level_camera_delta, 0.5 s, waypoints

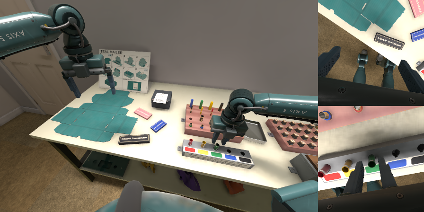R 250 426 286, 0 100 0, 98 0 -20, 28. L -226 231 357, 0 100 0, 98 0 19, 110. Base. Camera 512, 0 64 77, 100 0 0

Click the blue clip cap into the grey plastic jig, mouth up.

R527482626500500500500 L500500500 B500500500
